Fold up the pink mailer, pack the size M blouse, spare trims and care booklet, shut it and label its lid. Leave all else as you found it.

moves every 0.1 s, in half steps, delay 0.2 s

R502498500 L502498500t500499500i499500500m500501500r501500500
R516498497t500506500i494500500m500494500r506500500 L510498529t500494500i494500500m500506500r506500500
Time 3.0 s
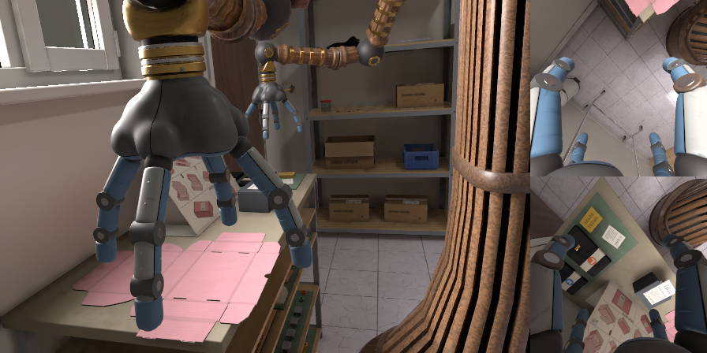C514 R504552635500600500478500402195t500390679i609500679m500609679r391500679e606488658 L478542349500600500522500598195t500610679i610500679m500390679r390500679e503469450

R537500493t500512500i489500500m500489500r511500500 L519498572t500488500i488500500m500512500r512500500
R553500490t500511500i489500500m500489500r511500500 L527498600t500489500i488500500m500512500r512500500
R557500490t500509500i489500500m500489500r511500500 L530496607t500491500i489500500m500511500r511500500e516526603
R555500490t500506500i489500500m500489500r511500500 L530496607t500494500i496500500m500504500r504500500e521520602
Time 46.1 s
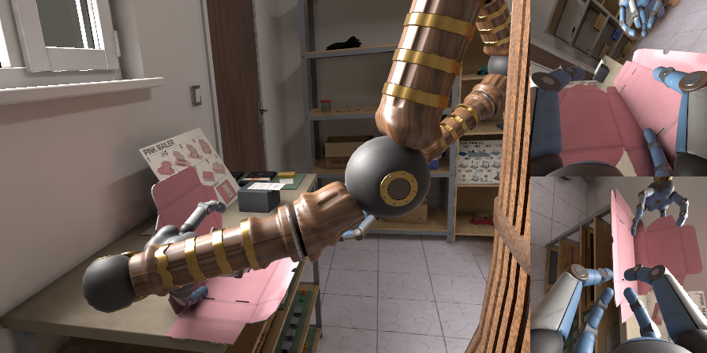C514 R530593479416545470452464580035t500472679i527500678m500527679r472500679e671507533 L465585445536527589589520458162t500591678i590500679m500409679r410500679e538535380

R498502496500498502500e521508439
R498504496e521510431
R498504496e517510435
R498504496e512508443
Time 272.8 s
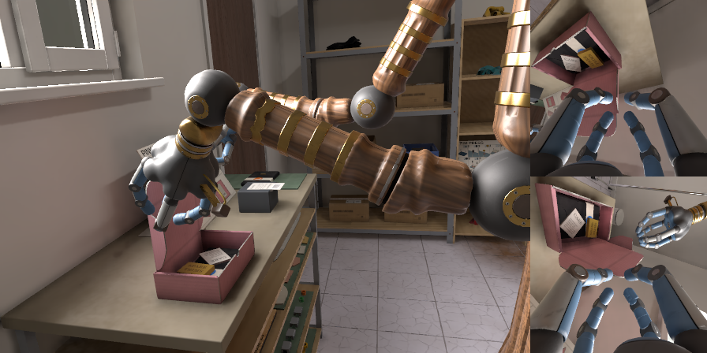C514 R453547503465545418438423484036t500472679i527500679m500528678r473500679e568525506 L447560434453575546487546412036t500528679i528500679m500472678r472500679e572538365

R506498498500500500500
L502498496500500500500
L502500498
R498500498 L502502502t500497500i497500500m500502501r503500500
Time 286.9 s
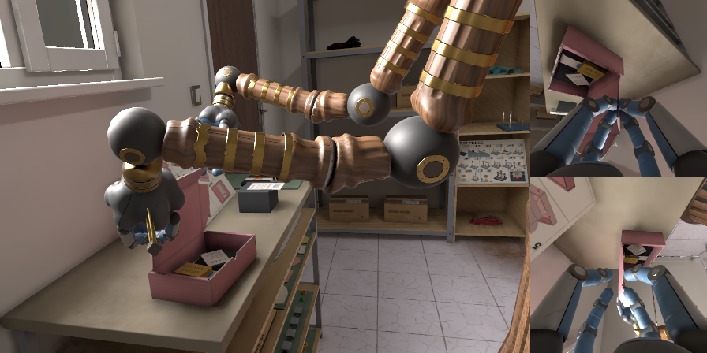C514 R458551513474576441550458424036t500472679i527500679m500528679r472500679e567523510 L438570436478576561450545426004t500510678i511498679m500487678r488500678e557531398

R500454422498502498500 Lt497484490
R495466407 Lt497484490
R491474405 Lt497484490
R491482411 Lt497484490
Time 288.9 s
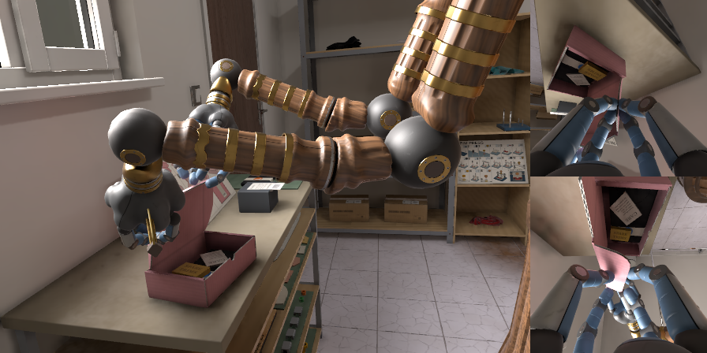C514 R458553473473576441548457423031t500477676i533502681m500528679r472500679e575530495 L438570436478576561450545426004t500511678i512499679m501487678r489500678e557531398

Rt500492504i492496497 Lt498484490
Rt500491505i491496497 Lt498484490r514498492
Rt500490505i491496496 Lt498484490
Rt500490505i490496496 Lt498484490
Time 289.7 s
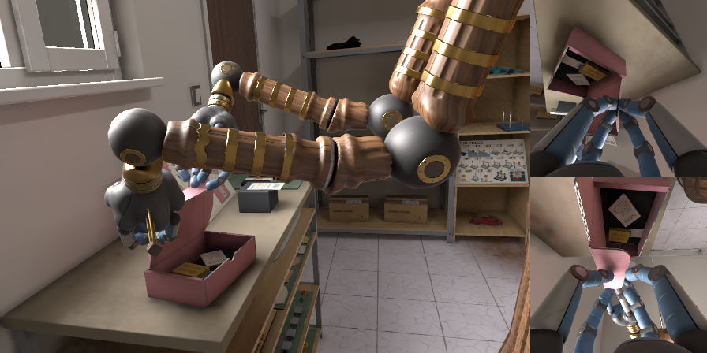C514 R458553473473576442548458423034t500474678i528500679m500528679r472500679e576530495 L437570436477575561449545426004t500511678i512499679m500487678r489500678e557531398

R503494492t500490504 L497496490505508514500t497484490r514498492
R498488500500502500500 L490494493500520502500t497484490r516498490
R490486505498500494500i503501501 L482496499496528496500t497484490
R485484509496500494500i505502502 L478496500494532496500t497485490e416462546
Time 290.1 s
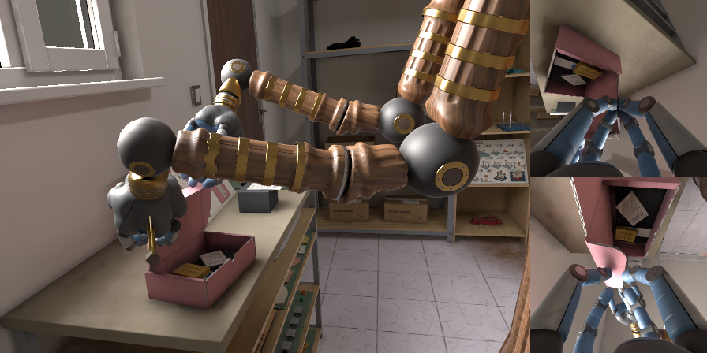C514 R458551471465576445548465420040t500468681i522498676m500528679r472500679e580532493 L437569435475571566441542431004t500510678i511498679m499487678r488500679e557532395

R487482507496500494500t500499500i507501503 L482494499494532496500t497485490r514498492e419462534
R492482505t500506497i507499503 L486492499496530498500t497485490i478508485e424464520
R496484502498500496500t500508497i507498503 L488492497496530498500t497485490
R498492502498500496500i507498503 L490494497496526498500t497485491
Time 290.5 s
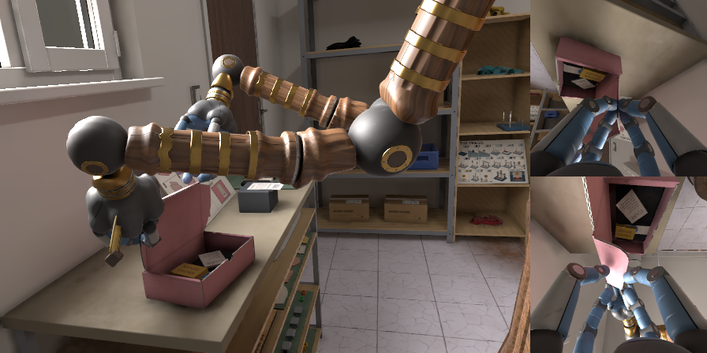C514 R455548473468576444547461421042t500466681i525501677m500528679r472500679e575530495 L432569435493574567428542446004t500510678i511498679m499487678r488500679e541525403

Rt500503499 L494496500496518498500t497485490r515498491
R500498500 L498496500498512500500t497485490
Ri506497502 Lt497485490r514497492
L502496498t497485491
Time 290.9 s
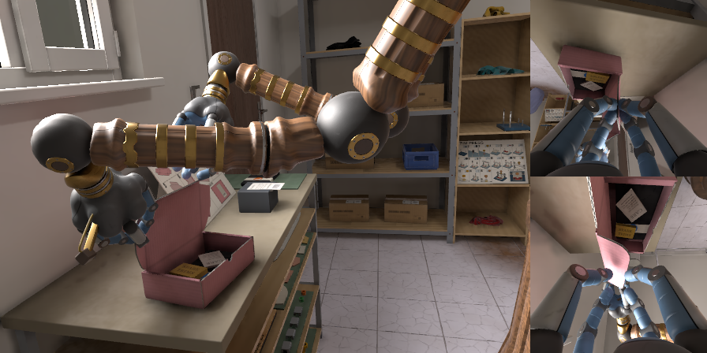C514 R454547473470576443546459421036t500472679i528501679m500528679r472500679e573529496 L431569435504575566420542456004t500510678i511498679m499487678r488500678e532520403

Lt497485491
Lt497485491
R504502498i504497502 Lt497485490
R513508491502502504500 Lt497485490
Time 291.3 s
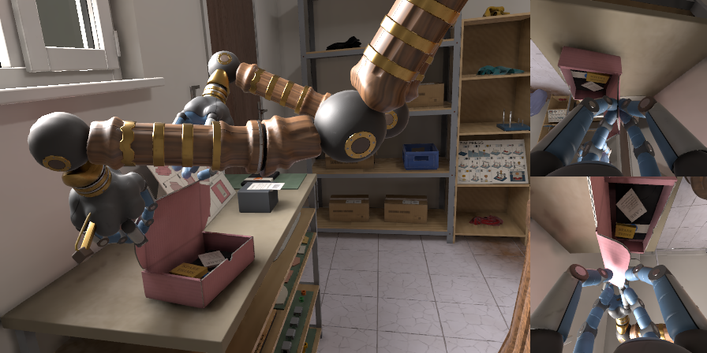C514 R454547473470576443546459421036t500472679i529501679m500528679r472500679e573529496 L431569435504576565420542457004t500510678i511498679m499487678r488500679e532520403

R521516484504502506500 Lt497485490r515497491
R525520484502502504500i503498502 Lt497485491
R519518489 Lt497485491
R515520493i502500501 Lt497485491r513497492
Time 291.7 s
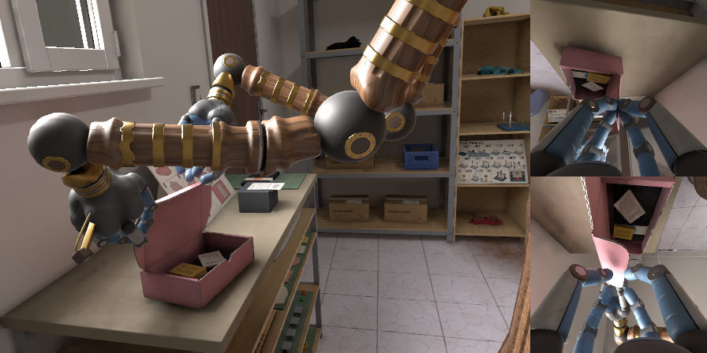C514 R457550471467576445546462420036t500472679i529498679m500528679r472500679e578531493 L431569435504575566420542457004t500510678i511498679m499487678r488500678e532520403

R510522495i498502499 Lt497485491m494515491r515498491
R508524495i497502498 L500498500500500498500t497485491
R506524496500500500500t500496502 Lt497485491r516498491
R504524498t500495503 L502496500t497485491r516498490
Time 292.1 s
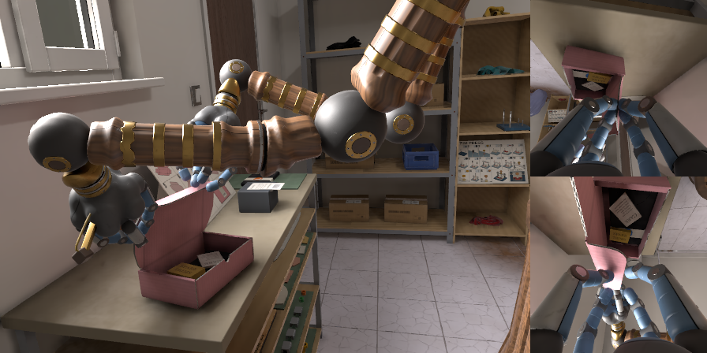C514 R459554470466576445546462420032t500476677i530499680m500528679r472500679e581533492 L431569435504575566420542457004t500510678i512499679m500487678r489500678e531520403

R502522498t500493503 Lt497485491
R500520500t500492504 Lt497485491r515498491
R498516500t500491504 Lt497485490
Rt500490504 Lt497485491r514498492
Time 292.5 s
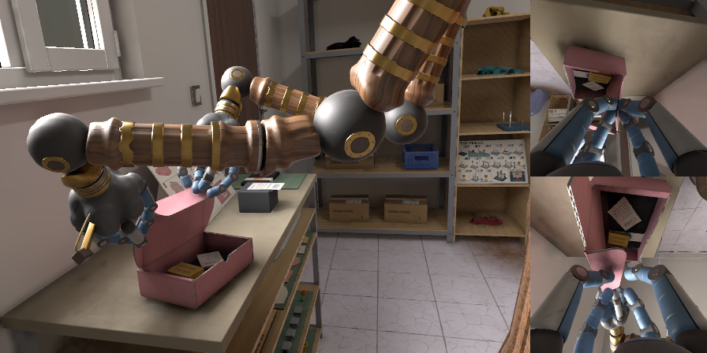C514 R459558470466576445546462420032t500477677i528500679m500528679r472500679e582533492 L431569435504575566420542457004t500510678i512499679m500487678r489500678e531520403

Rt500490504 Lt497485491r513498493
R502506498t500490504 Lt497485491
Rt500490504 Lt497485491
Lt497485491
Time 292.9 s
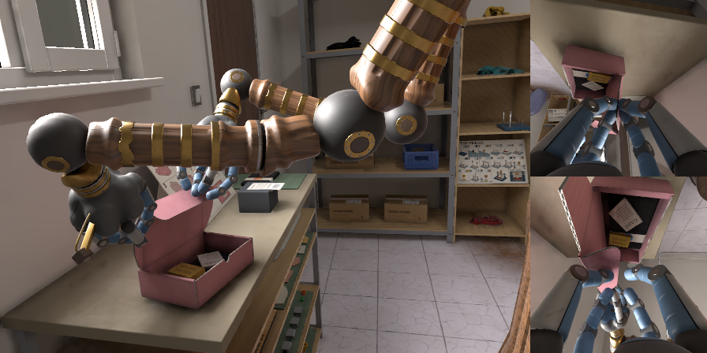C514 R459558470466576445546462420034t500474678i528500679m500528679r472500679e582533492 L431569435504575566420542457004t500510678i512499679m500487678r489500679e531520403

Rt500491503 Lt497485491r514497492
Rt500491503 Lt497485490
Lt497485491
Lt497485491
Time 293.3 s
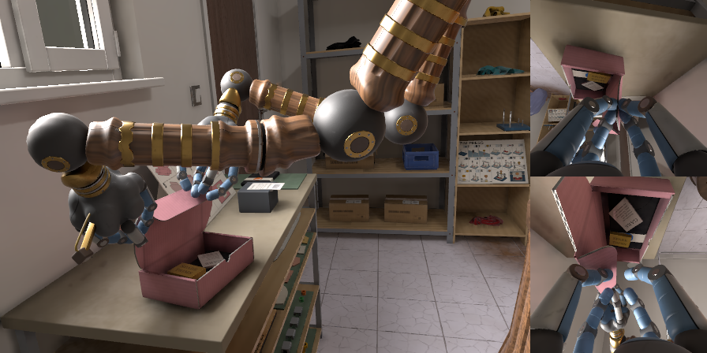C514 R459559470466576445546462420036t500472679i528500679m500528679r472500679e582533492 L431569435504575566421542456004t500510678i512498679m500487678r488500679e531520403

Lt497485491
R502494502t500493503 Lt497485491
R500476502498500498500 Lt497485491
R500458506498500496500t500495502 Lt497485491
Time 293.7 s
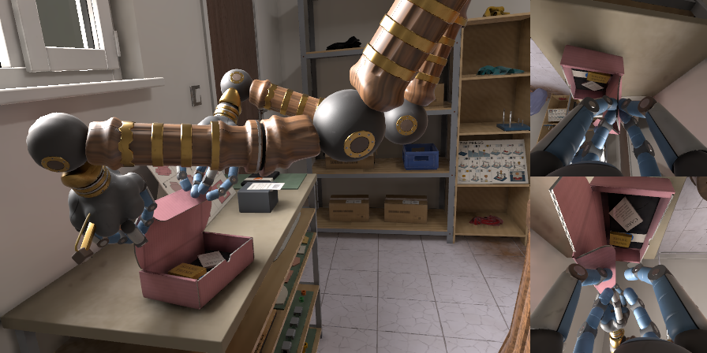C514 R459558470466576445546462420038t500470679i528500679m500528679r472500679e582533492 L431569435504575566421542456004t500510678i511498679m499487678r488500679e531520403

R499448512 Lt497485491
R503446520t500498501 Lt497485491
R506446529t500501500 Lt497485491
R509452541t500505498e477490510 Lt497485491
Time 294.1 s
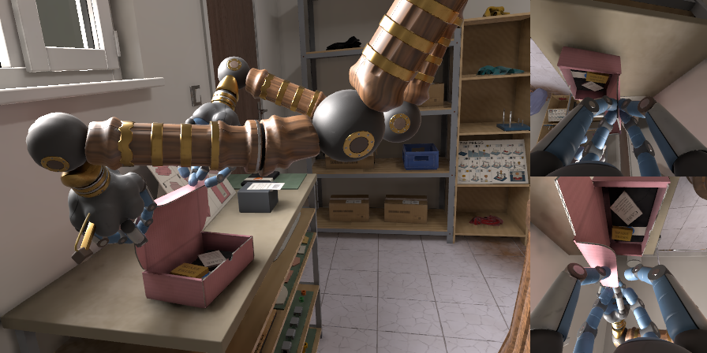C514 R459548473467576444545461420042t500466681i528500679m500528679r472500679e578531494 L431569435504576565421542456004t500510678i511498679m499487678r488500679e531520403

R512470557t500506498 Lt497485491m495515491r514496492
R513490571 Lt497485491
R511510589t500502499 Lt497485491
R511522599 Lt497485491
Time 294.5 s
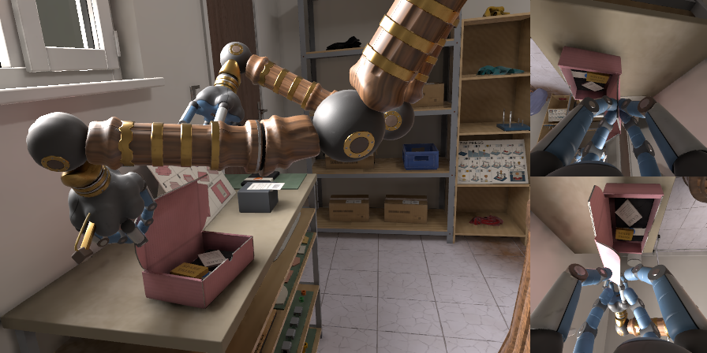C514 R461542485467576444545461420037t500471679i528500679m500528679r472500679e576530497 L431569435504575565421542457004t500510678i511498679m499487678r488500679e531520403

R511526601 Lt497485491
R509530589 Lt497485491
R505536565 Lt497485491
R498546534 Lt497485491
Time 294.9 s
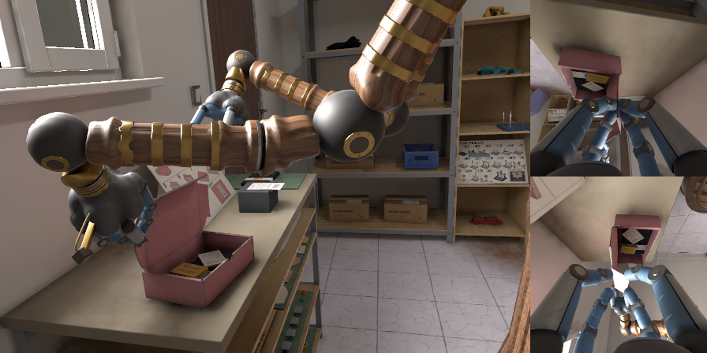C514 R463548506467576444546460420036t500472679i528500679m500528679r472500679e575529503 L431569435504576565421542456004t500510678i511498679m499487678r488500679e531520403

R492556501 Lt497485491
R491550485 Lt497485491
R495526488 Lt497485491i478509486
Lt497485491
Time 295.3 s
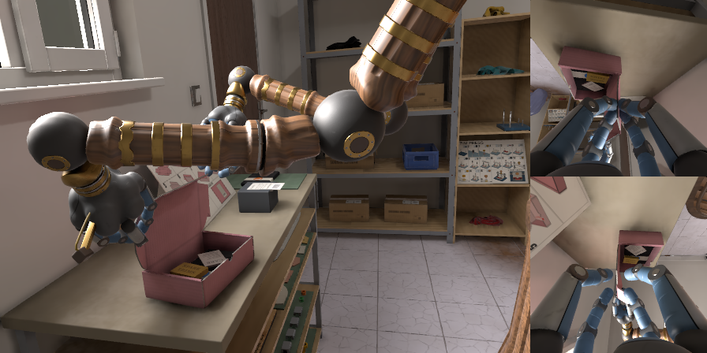C514 R461559509468576443546460421036t500472679i528500679m500528679r472500679e576529504 L431569435504576565421542456004t500510678i511498679m499487678r488500679e531520403

Lt497485491
Lt497485490m496515491
R498504494 Lt497485490
R489518487500498500500 Lt497485490
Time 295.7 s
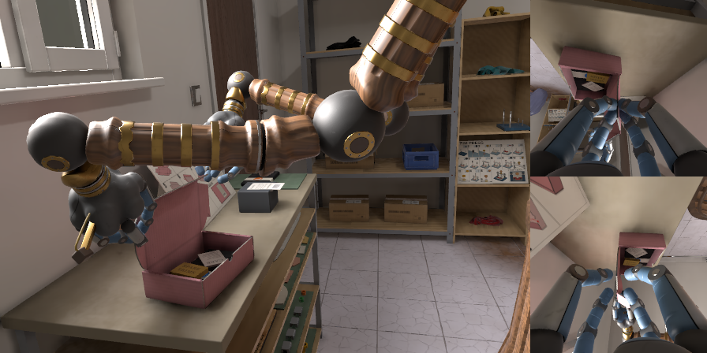C514 R461560509468576444545461420036t500472679i528500679m500528679r472500679e576529504 L431569435504576565421542456004t500510678i511498679m499487678r488500679e531520403

R483528481t500505500i495500500m500495500r506500500 Lt497485491r514495492
R484528479 Lt497485491
R490526479t500505500i495500500m500495500r506500500 Lt497485491
R491524479502500500500t500505500i494500500m500495500r506500500 Lt497485491
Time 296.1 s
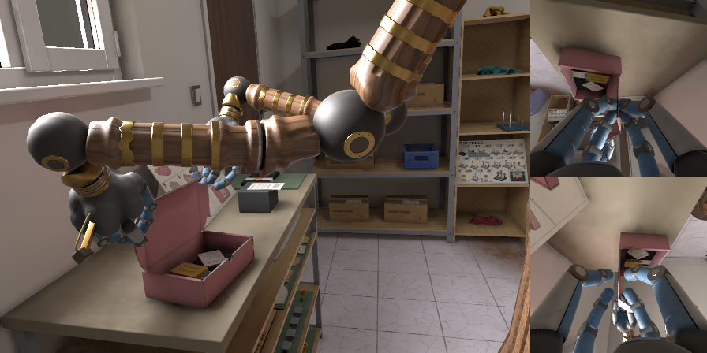C514 R458565506468576443546460421030t500476679i525500679m500525679r475500679e574528503 L431569435504576565421542456004t500510678i511498679m499487678r488500679e531520403

R495518484t500501500i499500500m500499500r502500499 Lt497485491
R499506492500500500500t500504498i494500497m500494497r507500497 Lt497485491
Rt500502500i498500500m500498500r502500500 Lt497485491
Rt500503499i495500498m500495498r505500498 Lt497485491
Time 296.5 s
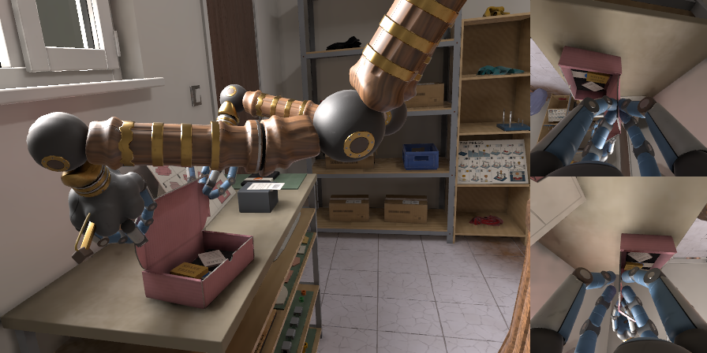C514 R456569503469577444546461421022t500479678i521500679m500521679r480500678e574528502 L431569435504576565421542456004t500510678i511498679m499487678r488500679e531520403

Rt500499501i501500501m500501501r499500501 Lt497485491
Rt500504501i496500501m500496501r504500501 Lt497485490r514495491
Ri497500501 Lt497485490
Rt500505500i496500500m500496500r505500500 Lt497485490
Rt500506499i494500499m500494499r506500499 Lt497486491
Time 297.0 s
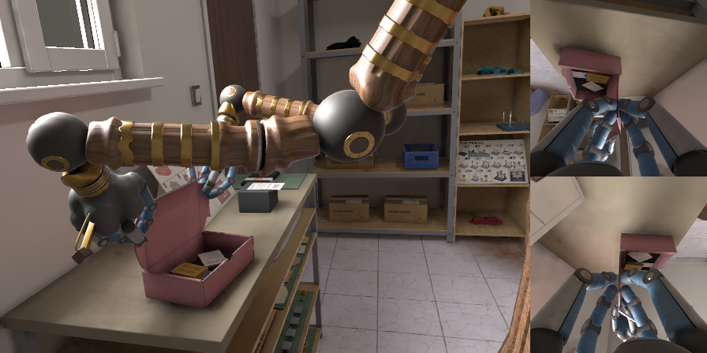C514 R456569503469576444546461421016t500482679i518500679m500518679r483500679e574528502 L431569435504576565421542456003t500510678i511498679m499487678r488500679e531520403

Rt500506500i494500500m500494500r502500500 Lt497486491
Rt500501500i498500499m500498499r502500499 Lt497486491
Rt500504497i492500495m500492495r509500495 Lt497486491
Rt500509493i486499490m499486490r516500490 Lt497486491
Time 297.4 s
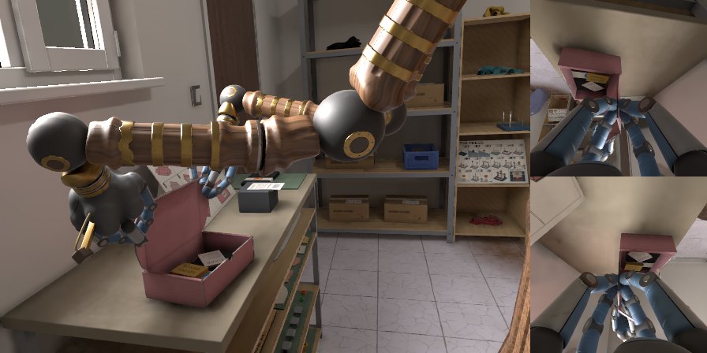C514 R456569503469576444546461421007t500487680i515500680m500514680r486500680e574528502 L431569435504576565421542456003t500510678i511498679m499487678r488500678e531520403

Rt500512492i482499489m499482489r519500488 Lt497486491
Rt500511493i484499490m499484490 Lt497486491
Lt497486491
Ri485498491r517501490 Lt497486491
Rm498485491 Lt497486491
Lt497486491
R504498498500508500500 L504498498502494502500t497486491
R510500495498522502500 L508498499502482502500t497486491
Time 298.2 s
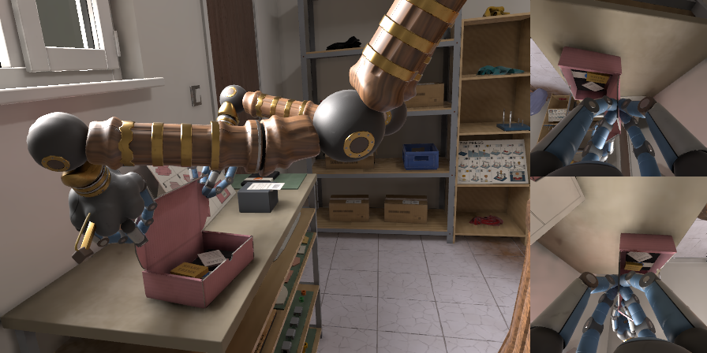C514 R456569503469576444546460421004t500489678i513501678m501512678r489500678e574528502 L431569435504576565421542456004t500510678i511498679m499487678r488500678e531520403

R517500491498532502500 L512498497504472500500t497486491
R519498489498538502500 L514496497504470500500t497486491
R517498487498538504500 L512498495504470502500t497486491r516495491e550522500
R515502487498538504500 L510500497504468502500t497486491e552520498
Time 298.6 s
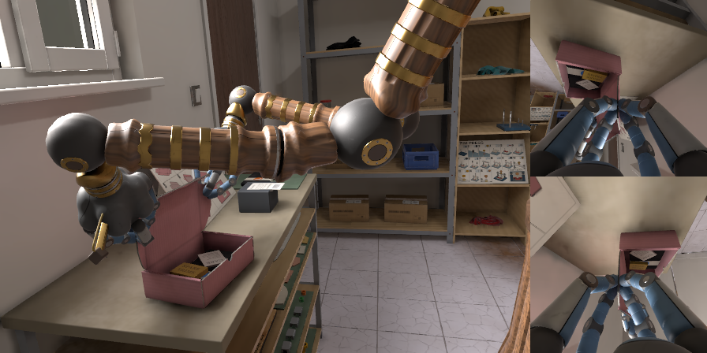C514 R458569502457575451529460413004t500488678i513500678m501512678r489500678e584533497 L432569435492574566429543444004t500510678i511498679m499487678r488500678e541525402

R513502489498538502500 L512502499504468500500t497486492
R513500489498538502500i485498491m496485491r516501490 L512500499504470500500t497486491
R513500487498538504500 L514498499504470500500t497486491r515495491
R511502485498538504500m494484491 L516498501504470502500t497486491r517496490
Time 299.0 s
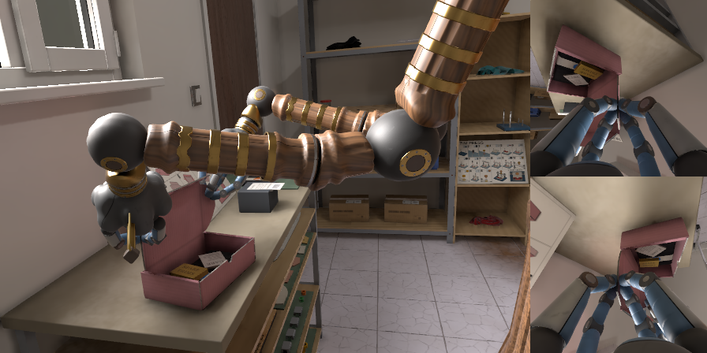C514 R460569500443574464504458409005t500488678i513500678m502513678r489500678e597537490 L434569435476573564444544430004t500510678i511498679m500487678r488500679e554530400

R511500485496538504500 L516500501504468502500t497486491r516496490
R511500485496538504500 L516500503506468500500t497486491r515495491e553520460
R509502483498538504500 L516500505506470500500t497486491
R507502482498538504500m493484490 L514500505504470502500t497486491r516496490
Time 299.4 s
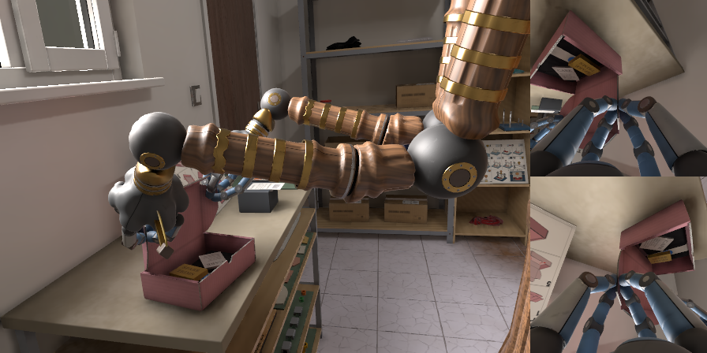C514 R462570497433572479479456413005t500488678i513500678m502513678r489500678e608538484 L436569435461571558462545419004t500510678i511498679m500487678r488500679e567535390

R507502482498538506500 L514502505504470502500t497486491r515496491
R505502480498538506500 L514500505506470500500t497486491
R505502480498538506500 L514498507508470503500t497486491e498502386
R503504480498538506500 L514500507508470503500t497486491r516496490e497498410
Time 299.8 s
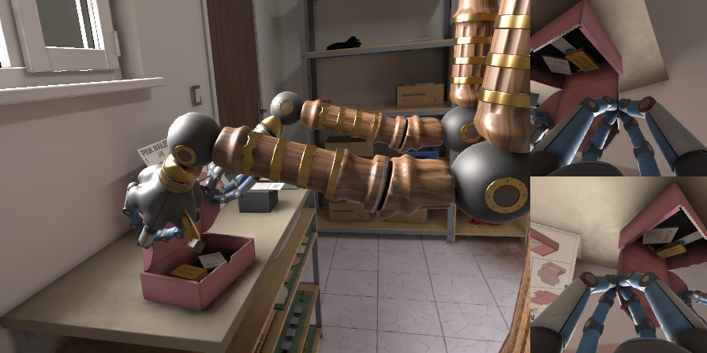C514 R463570494428569498457453422005t500488678i512500678m502513678r489500678e615539481 L438569436448570550481547414004t500510678i511498679m500487678r488500679e572538370

R503504482496538506500m492484490 L516502507508470503500t497486491r515495491e500496440
R503504482495538508500 L515502511508470503500t497486491i479509486r516496490e503498464
R503506482497538508500 L515502511508470505500t497486491r515496491
R503506484497538508500 L515502511508470505500t497486492r514495492
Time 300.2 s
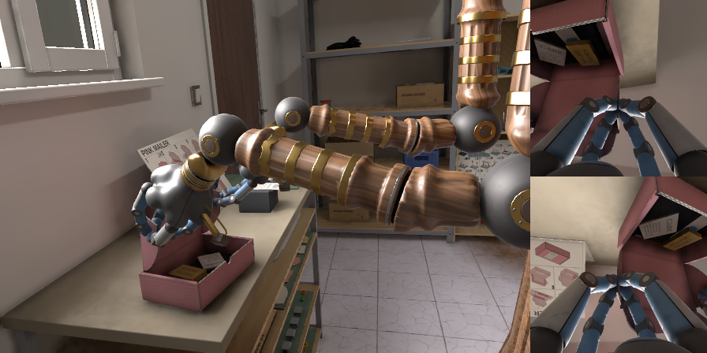C514 R463570491427566517440449438005t500488678i512500678m502513678r489500678e618539479 L440570437437567539500551414004t500510678i511498679m500487678r488500679e572538355

R505510484499532512500 L518506507509476509500t497486492
R513518487505518520500 L522512500511486519500t497486491r515496491
R523524490510508529500i486498492m492484490r516500490 L527518492512494527500t497486491
R527528490512504531500 L529522488514498529500t497486491
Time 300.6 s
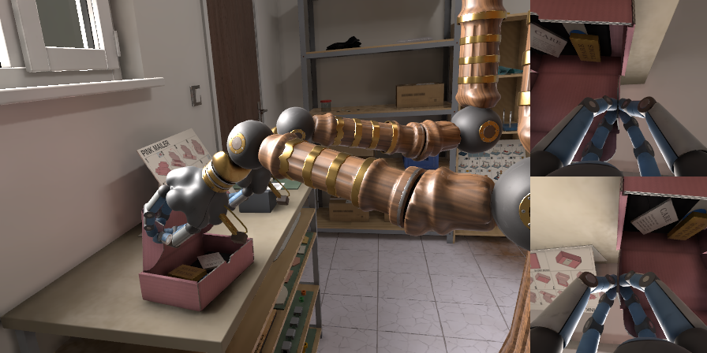C514 R464572488426558533434443452005t500488678i512500677m501513678r489500678e620539478 L443571438425559531511557418004t500510678i511498679m499487678r488500679e574537348

R525528492512502529500 L527524488514500529500t497486491r516496490
R522530496512500527500 L523524492512500529500t497486491m495515491
R518530497510498525500 L519522493510502527500t497486491
R516526499509500521500 L514518495509502521500t497486492r514496492
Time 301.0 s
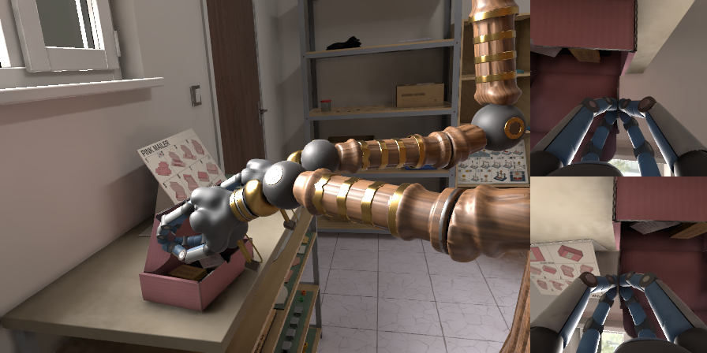C514 R469576485416538538447434447005t500489678i512500677m501513678r489500678e631538475 L448576436414538535498566425004t500510678i511498679m500487678r488500679e581535338

R512522501507500517500e506500506 L512514497507502517500t497486492
R508520503507500513500e499500512 L510512497507500515500t497486491e521502514
R508518503507500513500t501510494i487497493m491484490e497500512 L510512499505502514500t497486491r515496491
R506514502503500508500 L508508501503502510500t497486491r516496490
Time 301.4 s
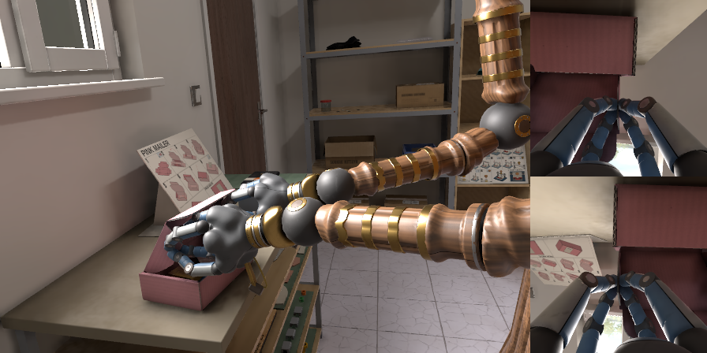C514 R472579484411524539456431442005t500489678i512500677m501513678r489500678e634537475 L450579435411524538488569429004t500510678i511498679m500487678r488500679e588536341

Lt497486491r514495492
Lt497486491
Lt497486491
Lt497486491
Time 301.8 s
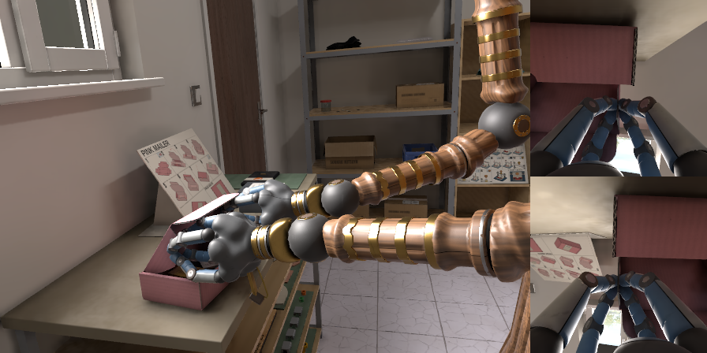C514 R472580484410520539459431440005t500488678i512500678m500513678r489500678e634537476 L451580435410520539485570430004t500510678i511498679m499487678r488500679e589536342

R502502504 Lt497486491
Re502512500 L502496500t497486491e502512496
Rt501510494i487496493r517501490e504524498 Lt497486491e503522492
R502502504e506532498 Lt497486491e501530488
Re506532498 Lt497486491r515496491e499530488
Re504532498 Lt497486491e499530488
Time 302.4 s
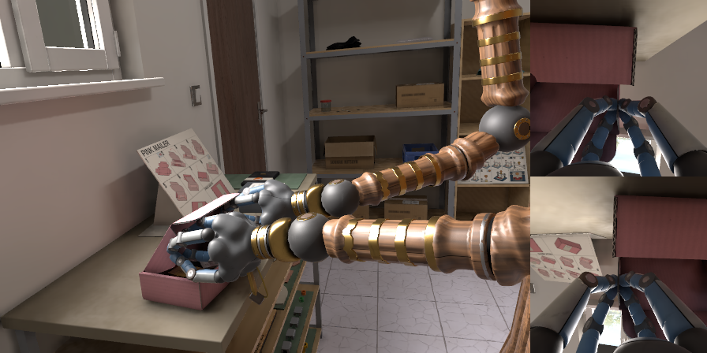C514 R472581484410520539459431440005t500488678i512500678m500513678r489500678e635542476 L451580435410520539485569430004t500510678i511498679m500487678r488500679e590540340

R502502504e504528498 L502498502t497486491e497526490
R502504504e502522498 Lt497486491m494515491e497522492
Re500514500 Lt497486491r514495492
Lt497486491
